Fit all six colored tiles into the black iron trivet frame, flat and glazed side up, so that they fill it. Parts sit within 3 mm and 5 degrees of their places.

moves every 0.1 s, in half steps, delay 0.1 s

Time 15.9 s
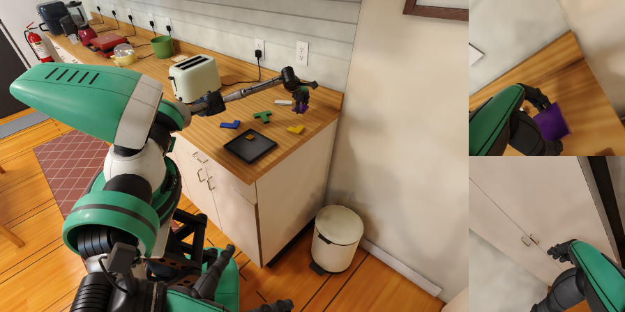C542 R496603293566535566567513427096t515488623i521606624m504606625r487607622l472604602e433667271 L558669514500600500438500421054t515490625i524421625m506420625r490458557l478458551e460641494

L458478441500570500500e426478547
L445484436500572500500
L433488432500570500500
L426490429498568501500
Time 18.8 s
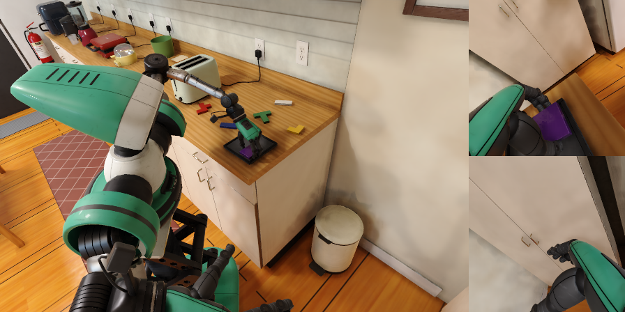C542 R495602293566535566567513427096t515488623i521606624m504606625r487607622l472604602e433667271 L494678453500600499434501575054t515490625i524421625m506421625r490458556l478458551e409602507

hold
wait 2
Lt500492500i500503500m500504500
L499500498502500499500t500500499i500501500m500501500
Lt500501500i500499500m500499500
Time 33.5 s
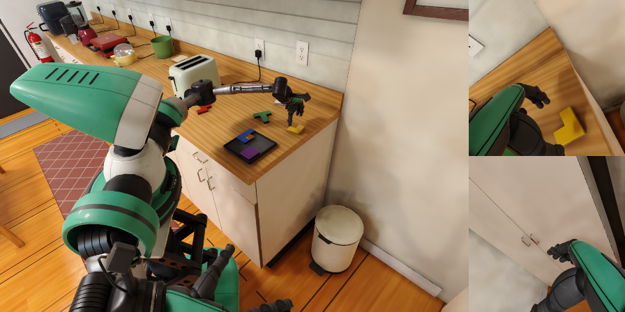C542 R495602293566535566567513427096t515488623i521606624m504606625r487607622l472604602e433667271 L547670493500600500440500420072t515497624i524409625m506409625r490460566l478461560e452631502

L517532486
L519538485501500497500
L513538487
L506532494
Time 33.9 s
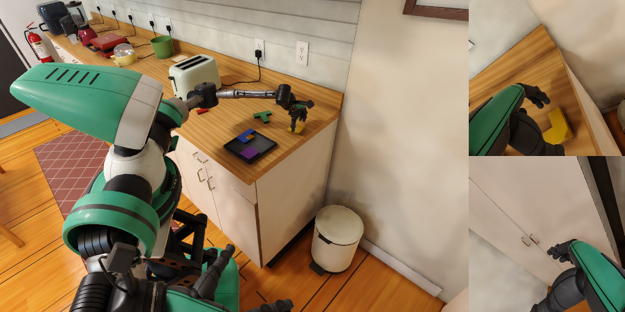C542 R495603293566535566567513427096t515488623i521606624m504606625r487607622l472604602e433667271 L550677490500600500440501420072t515497624i524410625m506409625r490460567l478461560e454634500

L502524499
L500520500t500498500i500503500m500503500
L500514500t500492500i500508500m500508500
L500508500t500489500i500512500m500512500
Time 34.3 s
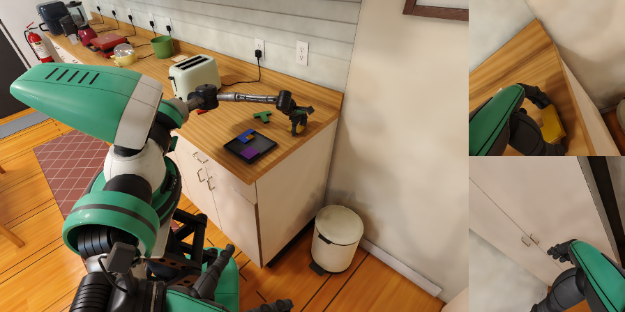C542 R495602293566535566567513427096t515488623i521606624m504606625r487607622l472604602e433667271 L551682490501600500440501420069t515496625i524411625m506411625r490460567l478461560e455635499

Lt500489500i500512500m500512500
Lt500489500i500512500m500512500
Lt500499500i499500500m500501500
Lt501492500i499501500m500502499r500500498l501500499
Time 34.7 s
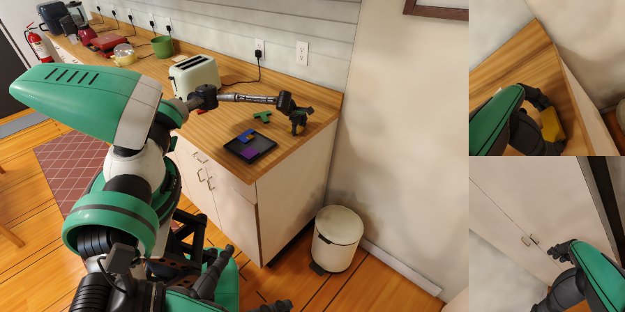C542 R495603293566535566567513427096t515488623i521606624m504606625r487607622l472604602e433667271 L551682490501600500440501420055t515492625i524422626m506421626r490460567l478461560e455636499

Lt501485499i499503499m500503499r500500497l501500497
Lt501483499i500506499m500505499
Li500507499m500507499r500500497l501500497
Lt501484498i500508499m500508498r500500497l501500497
hold
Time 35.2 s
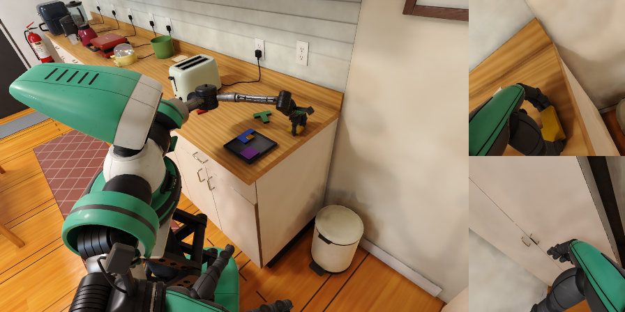C542 R495603293566535566567513427096t515488623i521606624m504606625r487607622l472604602e433667271 L551682490501600500440501420054t515491625i524421625m506420625r490460563l479461557e455636499

Lr500500497l500500498
Ll500500498
L500500500
L500490500r500499497l500499498
L500476500
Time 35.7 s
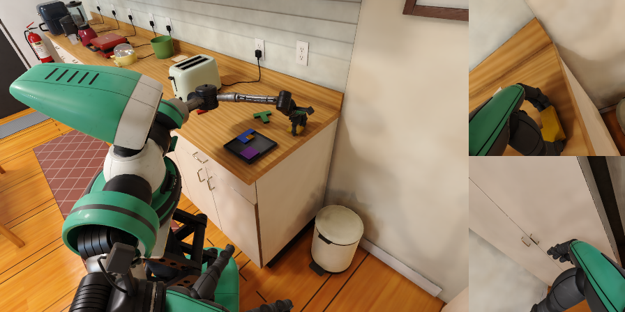C542 R495603293566535566567513427096t515488623i521606624m504606625r487607622l472604602e433667271 L551682490501600500440500420054t515491624i524421625m507421625r490460559l479461553e455636499

L500456500500502500500
L497444499500506500500
L489444495500524500500r499499499l500499499
L479454490501546502500e457470526
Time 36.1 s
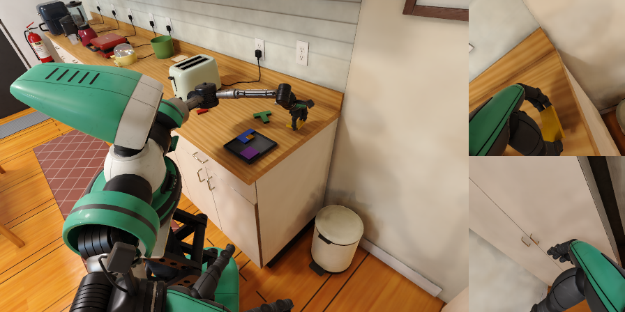C542 R495602293566535566567513427096t515488623i521606624m504606625r487607622l472604602e433667271 L551673489501600500437501423054t515491624i524421625m507421625r490459557l479460552e455634500

L463466488501562502500
L448474487500570500500r500498499l500499500
L430482485500572500500
L417486484500570500500
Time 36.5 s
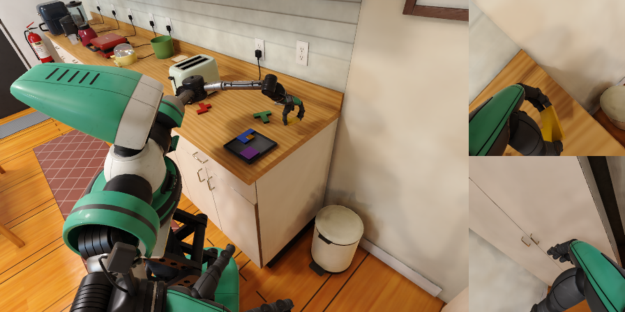C542 R496603293566535566567513427096t515488623i521606624m504606625r487607622l472604602e433667271 L542667487500600501409501458054t515491624i524421625m507421625r490457556l478458551e442628506

L411492483498564501500
L408498482498560501500
L410502481498554501500
L412506480498548501500
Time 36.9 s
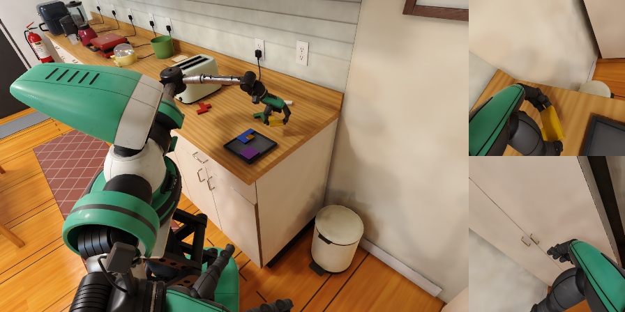C542 R495602293566535566567513427096t515488623i521606624m504606625r487607622l472604602e433667271 L524666483501600501400501502054t515491624i524421625m507421625r490457556l478458551e421618510

L416508479498544501500e422470488
L418508478498542501500e430480485
L419510477498540501500
L420512474498540501500
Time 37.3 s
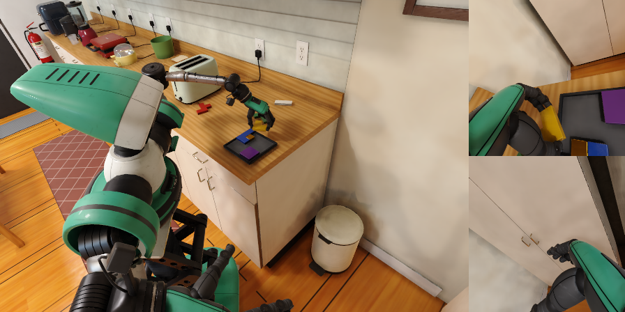C542 R495602293566535566567513427096t515488623i521606624m504606625r487607622l472604602e433667271 L506667479501600500406501533054t515491624i524421625m507421625r490457556l478458551e404611508

L418516471499542503500
L416516468499542503500
L416516465499542503500
L422516466499540503500
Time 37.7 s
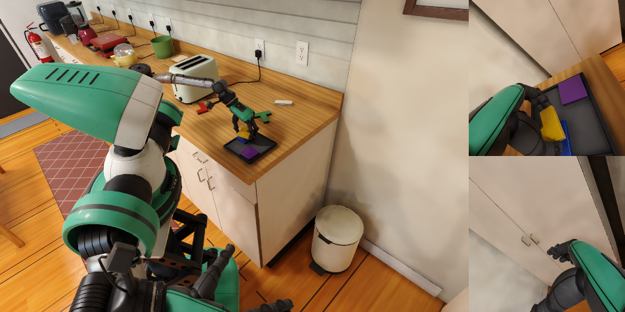C542 R495603293566535566567513427096t515488623i521606624m504606625r487607622l472604602e433667271 L489670473501600500420500559054t515491624i524421625m507421625r490457556l478458551e391609504

L439514474498530501500
L462510482498520501500
L482504491
hold
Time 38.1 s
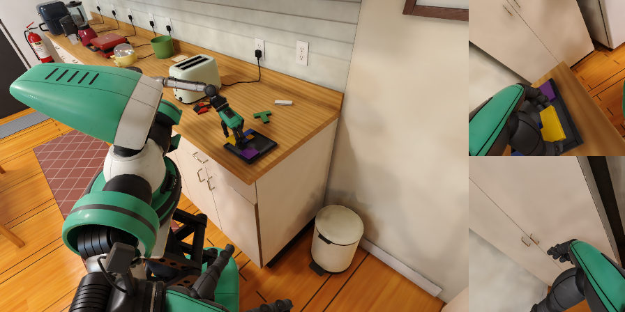C542 R495602293566535566567513427096t515488623i521606624m504606625r487607622l472604602e433667271 L478672468501600500433501574054t515491624i524421625m507421625r490457556l478458551e382609500

hold
hold
L497508499499502503500
L497516499498502504500
L497518499497502502500
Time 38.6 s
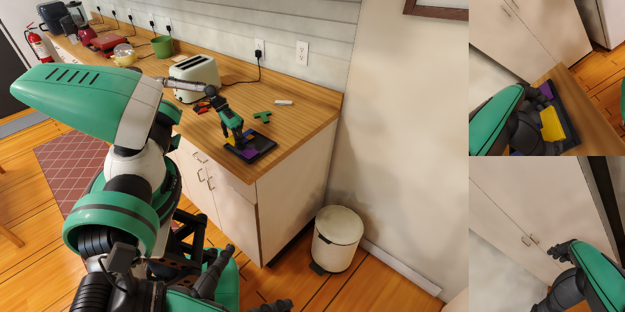C542 R495602293566535566567513427096t515488623i521606624m504606625r487607622l472604602e433667271 L477673468500600500433500574054t515491624i524421625m507421625r490457556l478458551e383609500

L500514500
L500514500
L498514501
L498508501
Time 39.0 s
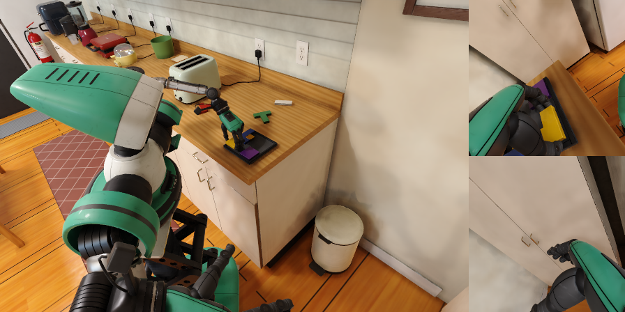C542 R495602293566535566567513427096t515488623i521606624m504606625r487607622l472604602e433667271 L477677467499600498434501575054t515491624i524421625m507421625r490457556l478458551e384609500

hold
hold
Lt500492500i499504500m500503500
L499500498502500499500t500499500i500501500m500501500
Lt500501500i500499500m500499500
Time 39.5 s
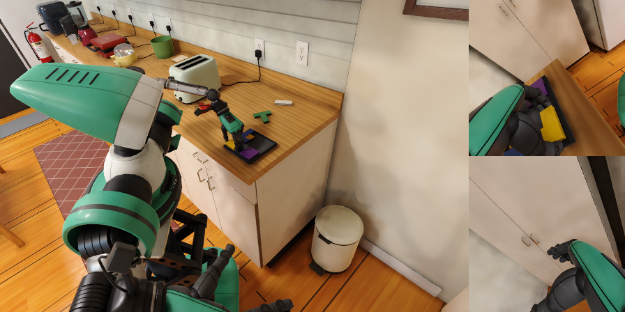C542 R495602293566535566567513427096t515488623i521606624m504606625r487607622l472604602e433667271 L477678468499600498434501575054t515491624i524421625m507421625r490457556l478458551e384609500

Lt500501500i500498500m500498500
Lt500502500i500498500m500498500
Lt500503500i500497500m500497500
Lt500506500i500493500m500493500r500502504l501502502
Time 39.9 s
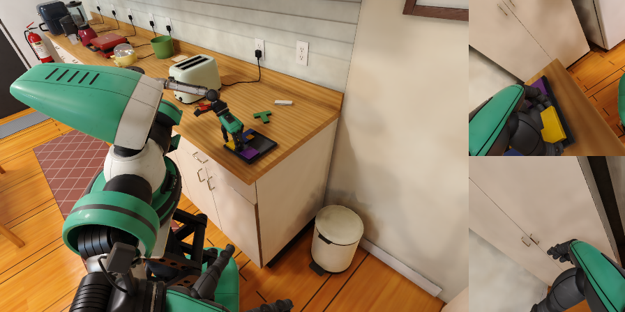C542 R495602293566535566567513427096t515488623i521606624m504606625r487607622l472604602e433667271 L477678467499600499434500575058t515493624i524419625m507419625r490457556l478458551e384609500

Li500493500r500501503l500501503
Lt500502500r500502507l501502505
L500492500t500498500r500500504l500501504
L501478502500498500500r500500504
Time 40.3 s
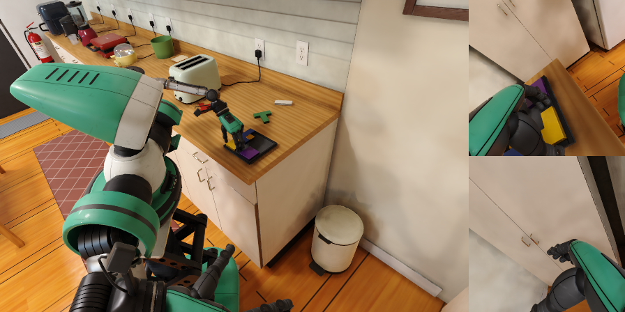C542 R495602293566535566567513427096t515488623i521606624m504606625r487607622l472604602e433667271 L477678467499600499434500575070t515498624i524412625m507412625r490458560l478460554e384609500

L504464509500490500500t500504500i500494500m500494500r500500502l500500502e486502493
L508454523500474500500t500510500i499489500m500488500r500500502e477498487
L515448540500456500500t500515499i500485499m500484500l501500502
L520448559500440500500i500489499r500500501
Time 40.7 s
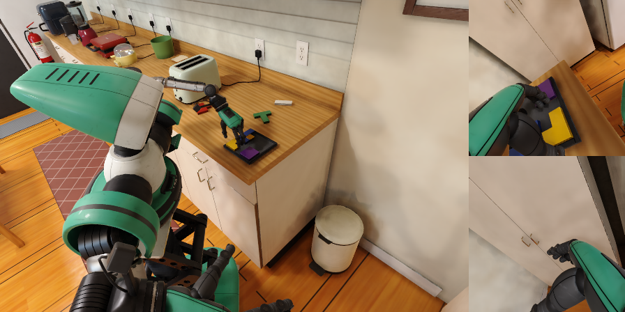C542 R495603293566535566567513427096t515488623i521606624m504606625r487607622l472604602e433667271 L478671470499600499427500569080t515501624i524406626m507406626r490459564l478460558e381609499

L520452573500432500500i500495499r500501501
L517456580500432500500
L512462586502432499500r500501501
L506468592502432499500
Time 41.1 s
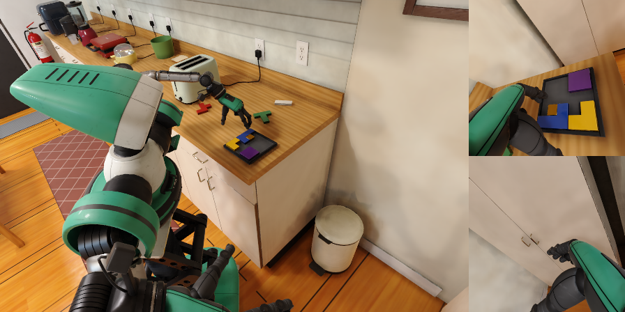C542 R495602293566535566567513427096t515488623i521606624m504606625r487607622l472604602e433667271 L482661484500600499404500529096t515512623i524395625m507395625r490459565l479460559e377603494

L500476601502432499500e496470483
L493484608500432500500e499484491
L484492617500432500500e498496497
L473500622502430499500e502496499
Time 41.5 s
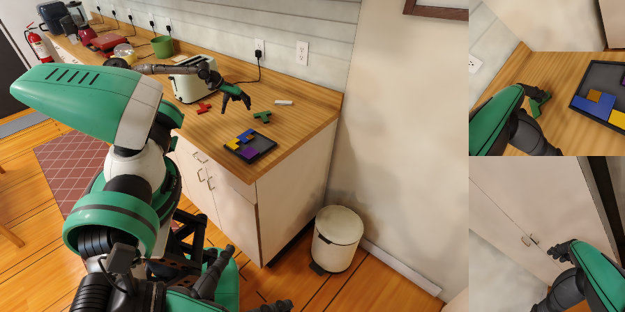C542 R495603293566535566567513427096t515488623i521606624m504606625r487607622l472604602e433667271 L483656505500600499402500480096t515512623i524395624m507395625r490460566l479460559e376596491

L462510622503428501500e505486497
L450518620501428502500
L439526613501428502500
L429530606501426502500
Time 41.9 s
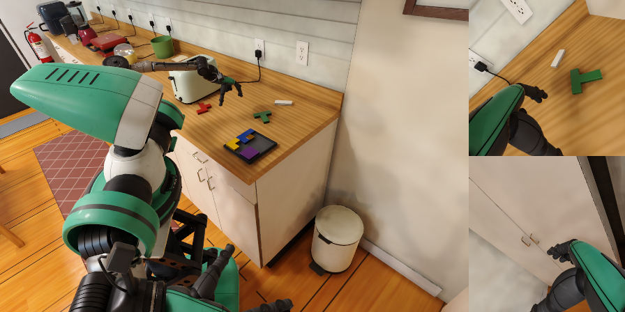C542 R495603293566535566567513427096t515488623i521606624m504606625r487607622l472604602e433667271 L475657530500600499425500434096t515512623i524395624m507395625r490460566l479460559e377593490

L419534591501426502500
L413534575501426502500
L408532557501426502500
L405530542501426502500
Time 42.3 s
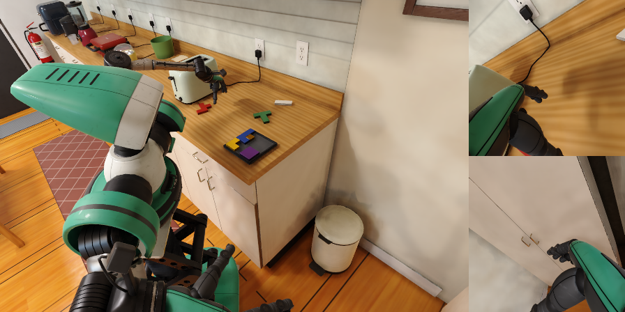C542 R495602293566535566567513427096t515488623i521606624m504606625r487607622l472604602e433667271 L460663550500600500468500405096t515512623i524395624m507395625r490460566l479460559e379589489

L410528527501428502500
L417524512499434503500e500498500
L435518503498446501500
L454512500498464501500
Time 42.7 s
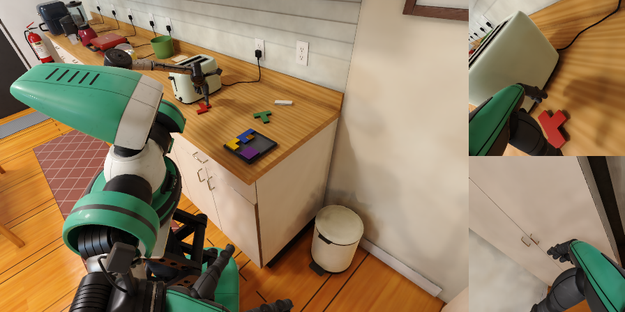C542 R495602293566535566567513427096t515488623i521606624m504606625r487607622l472604602e433667271 L441668557500600501519501402096t515512623i524395624m507395625r490460566l479460559e379588489

L474506498499480503500
hold
hold
hold
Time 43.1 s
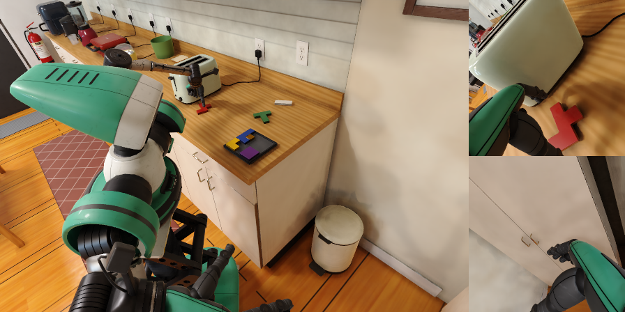C542 R495602293566535566567513427096t515488623i521606624m504606625r487607622l472604602e433667271 L435670557500600501536501407096t515512623i524395624m507395625r490460566l479460559e379587488

hold
L499510503
L500522507499498498500
L503534512
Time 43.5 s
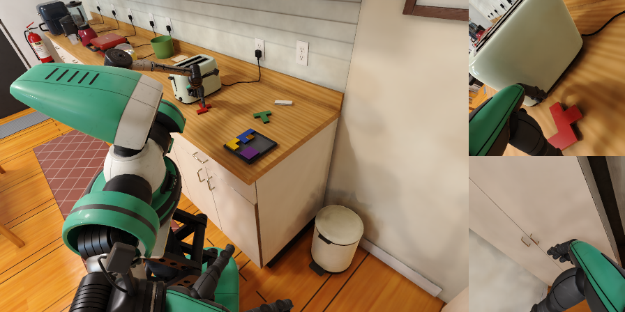C542 R495602293566535566567513427096t515488623i521606624m504606625r487607622l472604602e433667271 L435671557499600500536500407096t515512623i524395624m507395625r490460566l479460559e380588489

L503538512500498500500
L503536508500498500500
L502530503
L500524500
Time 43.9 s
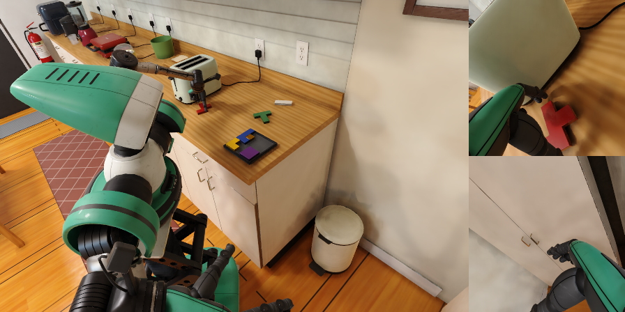C542 R495602293566535566567513427096t515488623i521606624m504606625r487607622l472604602e433667271 L436679559500600500538500407096t515512623i524395624m507395625r490460566l479460559e382590492

L500518500t500498501i500506501m500502500
L500512500t500492501i500512501m500508500
L498508501t500488501i500514501m500512500
L500506500t500487501i500499500m500512500
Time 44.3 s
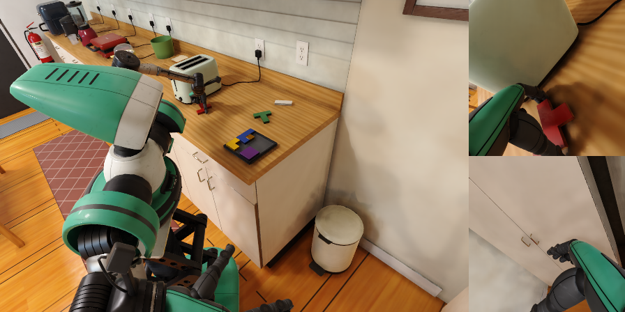C542 R495602293566535566567513427096t515488623i521606624m504606625r487607622l472604602e433667271 L436682559500600500538500407093t515508624i524404625m507397625r490460566l479460559e383592494

Lt500500501m499513500
Lm500506500
Lt500499500i500505500m500504500
Lt500490502i500509501m500504501r500500497l500500498
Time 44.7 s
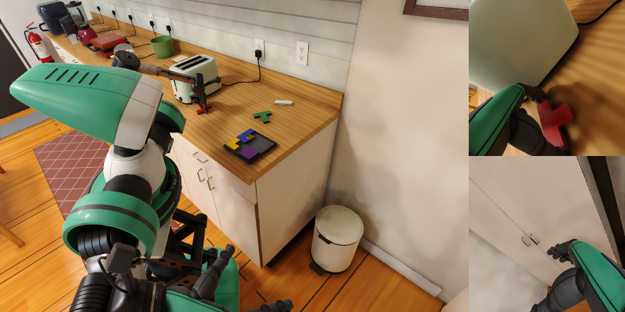C542 R495603293566535566567513427096t515488623i521606624m504606625r487607622l472604602e433667271 L436682560500600501538501407090t515508624i524400625m507404624r490460566l479460559e384592494

Lt500485503i499510501m500507501
Lm500508501r500500497l501500497
Lt501487502i499509501m500510501r500500497
Lr500500497l501499498
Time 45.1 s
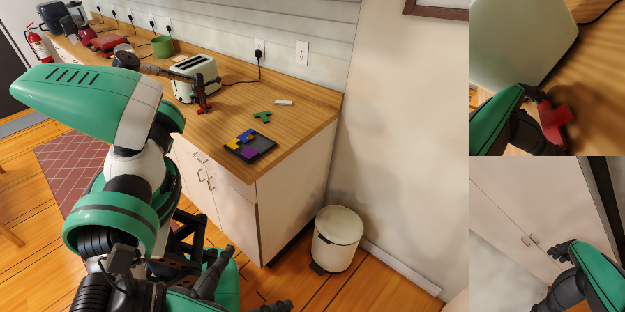C542 R495603293566535566567513427096t515488623i521606624m504606625r487607622l472604602e433667271 L436682559500600501538501407086t515505625i524404625m507404625r490460563l479460556e384592494

Lr500500497l500500498
Lt500487502r500500497l500500498
L501504497
L501492497r500499497l500499498
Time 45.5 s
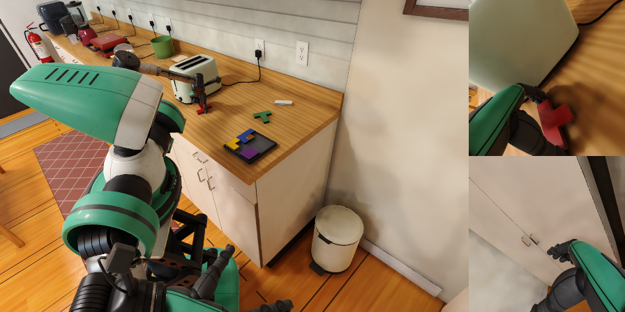C542 R495603293566535566567513427096t515488623i521606624m504606625r487607622l472604602e433667271 L436682560500600501538501407085t515505625i524405626m507404625r490460559l479460554e384592494

L501478497
L500458500
L504446499499502498500r500499499l500499499
L522448500500520500500
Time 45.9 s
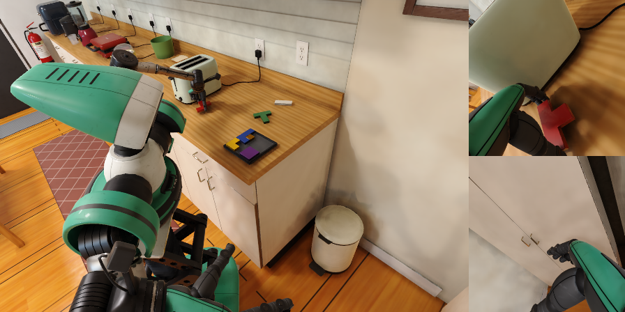C542 R495602293566535566567513427096t515488623i521606624m504606625r487607622l472604602e433667271 L436676559500600500538500407085t515505625i524405626m507405626r490459557l479459552e382590492

L546456500500542500500
L567468496500560500500r499499499
L579478485500568500500
L586484471500572500500
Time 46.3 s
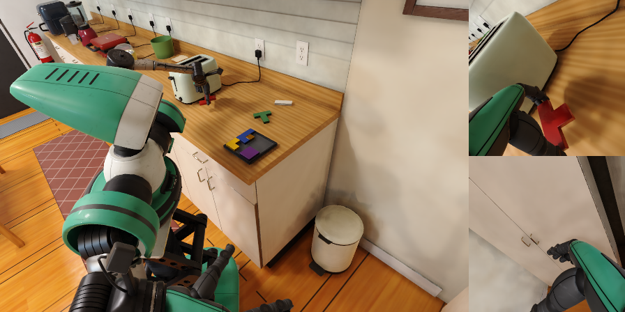C542 R495602293566535566567513427096t515488623i521606624m504606625r487607622l472604602e433667271 L446668559500600500506500400085t515505625i524405626m507405626r490458556l478458551e381589490

L590484459502574499500
L589486443502574499500e494518506
L588488426500574500500
L585490414499572498500
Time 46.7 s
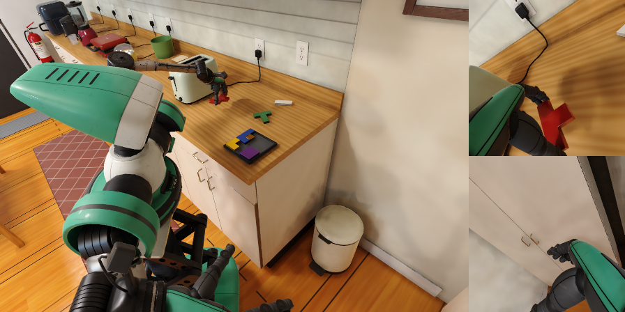C542 R495603293566535566567513427096t515488623i521606624m504606625r487607622l472604602e433667271 L465666549499600500454500411085t515505625i524405626m507405626r490458556l478458551e380591491

L581492405499572498500
L572494399501572497500
L561498397502570499500
L550500402500568500500
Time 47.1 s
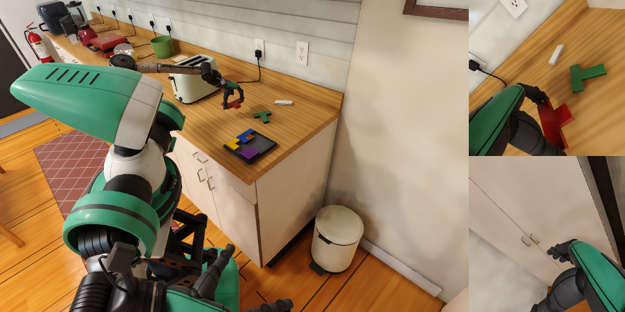C542 R495602293566535566567513427096t515488623i521606624m504606625r487607622l472604602e433667271 L481664529500600501416501446085t515505625i524405626m507405626r490458556l478458551e381594493

L541502407497564499500
L534502414497562499500
L529504421499562498500
L522504425500562500500
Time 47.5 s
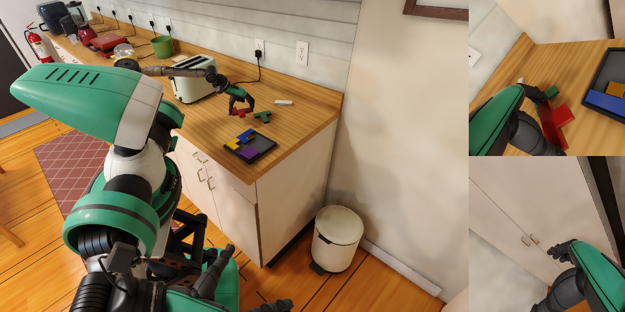C542 R495602293566535566567513427096t515488623i521606624m504606625r487607622l472604602e433667271 L489665510500600501401500490085t515505625i524405626m507405626r490458556l478458551e382600497

L517504428500562500500
L515506432498564501500
L513506436498566501500
L509506438498570501500
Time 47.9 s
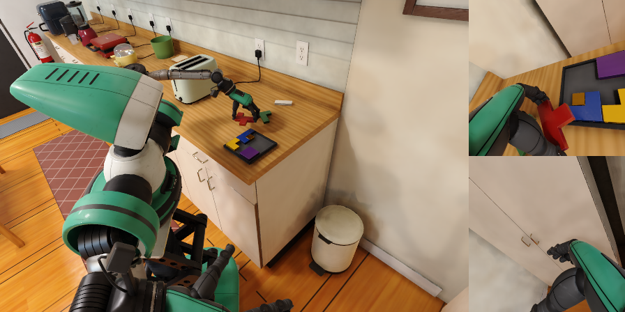C542 R495602293566535566567513427096t515488623i521606624m504606625r487607622l472604602e433667271 L493666495501600500406500535085t515505625i524405626m507405626r490458556l478458551e387607501

L506506441500572500500
L504508445499572498500
L501508448500572500500
L499506452500574500500
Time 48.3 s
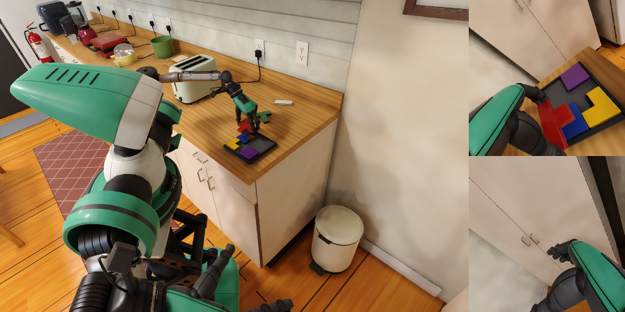C542 R495602293566535566567513427096t515488623i521606624m504606625r487607622l472604602e433667271 L494667483501600499436501577085t515505625i524405626m507405626r490458556l478458551e396613506

L497506456500574500500
L498506461500572500500t500486502i500508501m499508499r500499500
L495506465500572500500
L492506467500574500500
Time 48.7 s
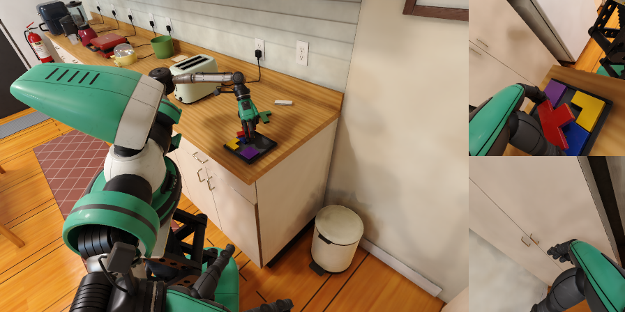C542 R495602293566535566567513427096t515488623i521606624m504606625r487607622l472604602e433667271 L493669474501600499485501599085t515505625i524405626m506405625r490458556l478458551e409617510

L492506470500574500500
L491508472500572500500
L490508475501572502500
L490506478501570502500
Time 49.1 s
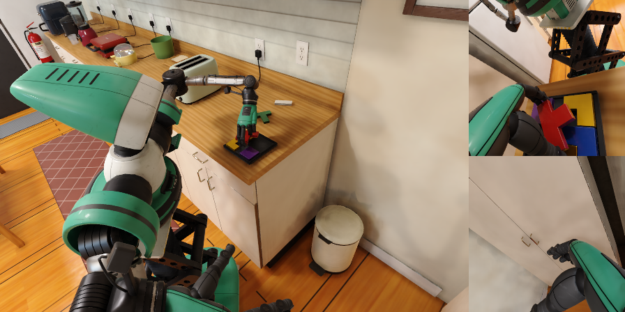C542 R495602293566535566567513427096t515488623i521606624m504606625r487607622l472604602e433667271 L491671468501600498538502593085t515506625i524405626m506405625r490457556l478458551e422620510

L489504481500564500500
L491504487500548500500
L494502492500532500500
L498500497501516502500
